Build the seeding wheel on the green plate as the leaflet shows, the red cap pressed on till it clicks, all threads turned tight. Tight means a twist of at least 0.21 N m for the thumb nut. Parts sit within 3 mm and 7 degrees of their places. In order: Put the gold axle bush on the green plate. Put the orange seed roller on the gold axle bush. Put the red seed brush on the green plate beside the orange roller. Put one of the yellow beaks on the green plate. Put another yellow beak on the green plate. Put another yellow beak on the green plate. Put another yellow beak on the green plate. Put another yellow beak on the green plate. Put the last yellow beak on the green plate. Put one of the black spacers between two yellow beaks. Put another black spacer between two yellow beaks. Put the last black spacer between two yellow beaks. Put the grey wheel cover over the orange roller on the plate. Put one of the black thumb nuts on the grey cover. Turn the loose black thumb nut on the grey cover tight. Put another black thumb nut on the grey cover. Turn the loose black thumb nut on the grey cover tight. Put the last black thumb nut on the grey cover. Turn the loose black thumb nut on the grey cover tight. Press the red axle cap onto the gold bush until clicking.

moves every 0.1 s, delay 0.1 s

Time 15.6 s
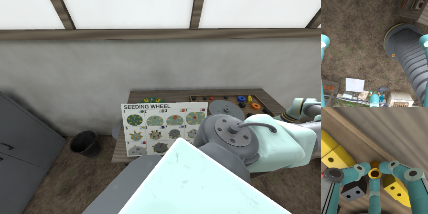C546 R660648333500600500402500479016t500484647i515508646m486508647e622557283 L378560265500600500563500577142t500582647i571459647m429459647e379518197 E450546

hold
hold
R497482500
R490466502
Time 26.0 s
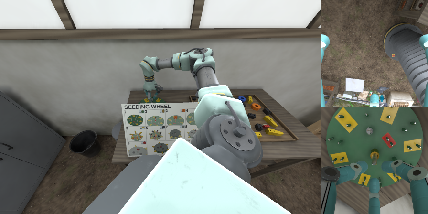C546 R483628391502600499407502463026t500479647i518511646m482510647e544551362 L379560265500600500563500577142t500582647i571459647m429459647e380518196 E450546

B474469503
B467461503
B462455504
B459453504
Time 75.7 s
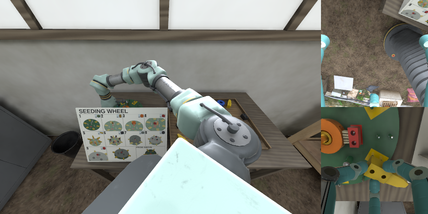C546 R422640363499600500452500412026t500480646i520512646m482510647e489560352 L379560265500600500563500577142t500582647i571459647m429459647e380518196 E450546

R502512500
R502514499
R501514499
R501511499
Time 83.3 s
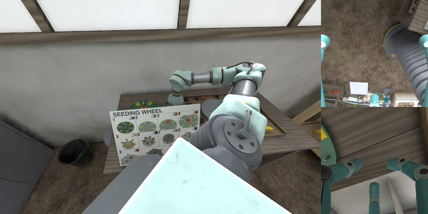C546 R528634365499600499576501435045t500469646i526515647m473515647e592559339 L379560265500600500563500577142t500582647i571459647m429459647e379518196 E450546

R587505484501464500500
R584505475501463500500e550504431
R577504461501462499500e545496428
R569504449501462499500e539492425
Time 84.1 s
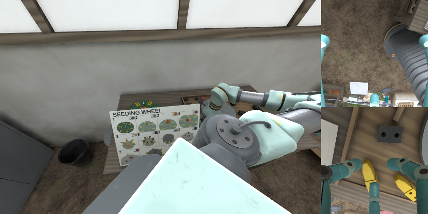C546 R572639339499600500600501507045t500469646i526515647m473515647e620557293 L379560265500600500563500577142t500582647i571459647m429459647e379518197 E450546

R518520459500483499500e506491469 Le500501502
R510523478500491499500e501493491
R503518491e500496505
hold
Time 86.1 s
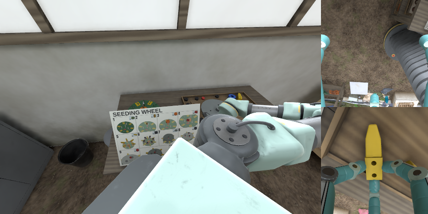C546 R576646329500600500598500522025t500477646i518511646m484509646e621554286 L379560265500600500563500577142t500582647i571459647m429459647e379518197 E450546

R485463530t500504498e495487527
R475466550500501500500t500505498i495496498e489496549
R465476566i494495497m505497498e482505568
R458485573500502500500t500506498i493495497m506497498e473508579
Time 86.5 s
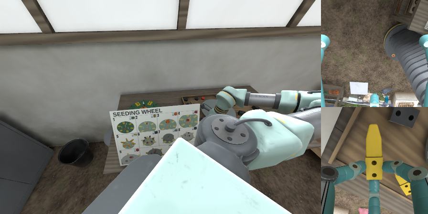C546 R570635342500600500598500521025t500477646i519511646m484509646e619551299 L378560266500600500563500577142t500582647i571459647m429459647e379518198 E450546

R450490571500502500500e466509581
R442492565501502500500i493495497e460509579
R433492555501502500500m506497497e453510575
R427492547501502500500e448509571
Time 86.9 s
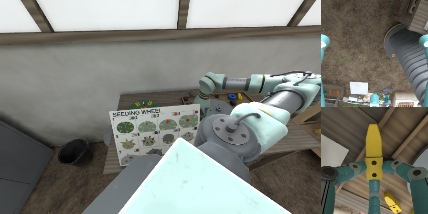C546 R553633363500600499598500519025t500478646i518511646m484509646e607554323 L379560265500600500563500577142t500582647i571459647m429459647e379518196 E450546

R422492540501502500500
R419492535
R417492531501502500500
R416493529
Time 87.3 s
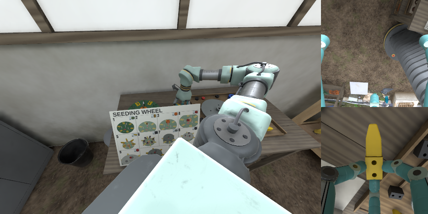C546 R528631376501600500598500517025t500478646i519511646m485509646e588556343 L379560265500600500563500577142t500582647i571459647m429459647e379518196 E450546

R416493528500502501500i493494497m505497498
R416493527500502501500
R416493527e418499536
R416493527501502500500
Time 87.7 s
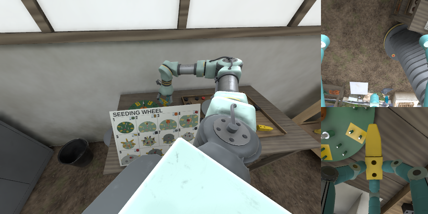C546 R501630385500600499599500515025t500478646i519510646m485509646e564557357 L379560265500600500563500577142t500582647i571459647m429459647e379518196 E450546

R416493527t500504498i496496497m502498499
R416494527501502500500i495495497
R417497527t500505498m503497499
R421502525501501501500t500506498i494494497m504497498
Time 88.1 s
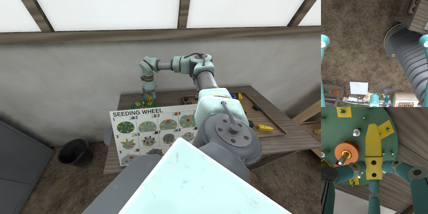C546 R474628394501600499599500513025t500477646i519510646m484508646e536556363 L379560265500600500563500577142t500582647i571459647m429459647e380518196 E450546

R432512521501501501500t500507498m505497498
R446521517
R466528510501501500500i493494497
R483528505m504497498
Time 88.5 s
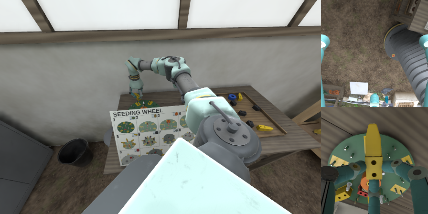C546 R455634400500600499599500512025t500477646i519510646m485508646e512561360 L379560265500600500563500577142t500582647i571459647m429459647e380518196 E450546

R495520501
Rt500505498i496496498m501499500
hold
hold
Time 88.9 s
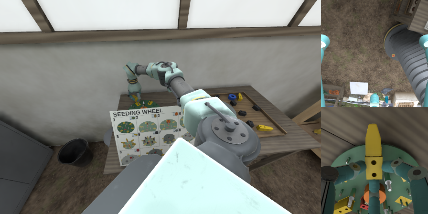C546 R453639401500600500599500512026t500477646i519510646m484509647e509564359 L379560265500600500563500577142t500582647i571459647m429459647e380518196 E450546

Rm502498499
hold
R501499498
R503499496501501501500
R504501495501501502500
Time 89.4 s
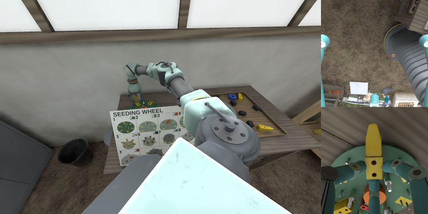C546 R453639401500600500599500512026t500477646i519510646m484509647e509564359 L379560265500600500563500577142t500582647i571459647m429459647e380518196 E450546

R504504495
R502507496
R501511497
R501514498
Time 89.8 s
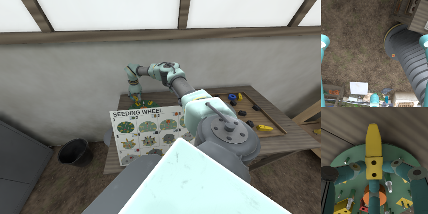C546 R454641400499600500599501511026t500477646i519510646m484509647e511566360 L379560265500600500563500577142t500582647i571459647m429459647e380518196 E450546

R501513498
R501511498501500500500
hold
hold
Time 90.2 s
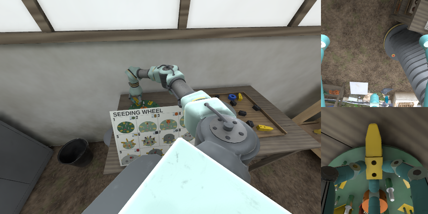C546 R454645400499600500599501511026t500477646i519510646m484509647e511568359 L379560265500600500563500577142t500582647i571459647m429459647e380518196 E450546

hold
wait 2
Rt500502499i498497499m501499500
Rt500499500i499500500m500500501
Rt500499500i501501500m499501500
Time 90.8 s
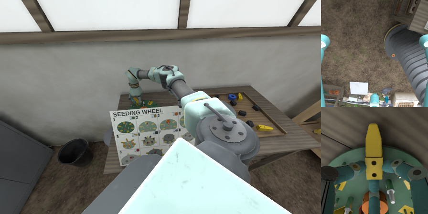C546 R454646400499600501599501511026t500477646i519510646m484509647e511568359 L379560265500600500563500577142t500582647i571459647m429459647e380518196 E450546

Rt500497500i503501500m497502500
Rt500496500i504502500m496502499
hold
Rt500499500m495503500
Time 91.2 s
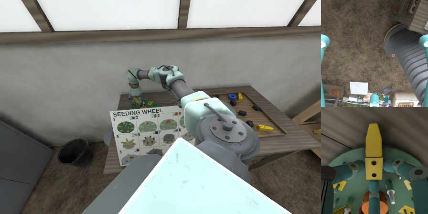C546 R454646400499600501599501511033t500473646i522512646m481510647e511568359 L379560265500600500563500577142t500582647i571459647m429459647e380518196 E450546

hold
hold
R501497499
R502488498500501500500
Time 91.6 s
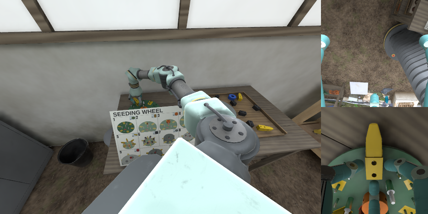C546 R454646400499600501599501511037t500473646i523513647m477513647e511568359 L379560265500600500563500577142t500582647i571459647m429459647e380518196 E450546

R505471497
R518459494500506500500t500498500i502502500m498502500
R539456488500513500500
R561464482500519500500i502501500
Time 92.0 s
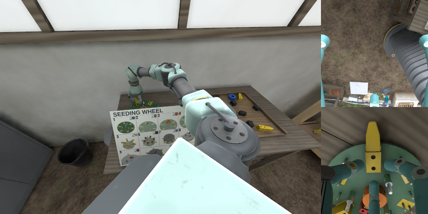C546 R457638399499600501600501508039t500472646i524514647m476514647e519562361 L379560265500600500563500577142t500582647i571459647m429459647e380518196 E450546

R575475478499524500500
R582486476499526500500
R584494475499527500500
R585499475499528500500
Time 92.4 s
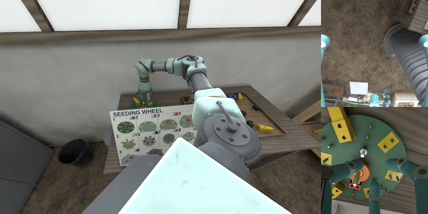C546 R479631394499600501598502482042t500471646i525514647m475515647e546558362 L379560265500600500563500577142t500582647i571459647m429459647e380518196 E450546

R584501475499528500500
R584501475499528499500
R584501475500527499500
R585501475500527499500
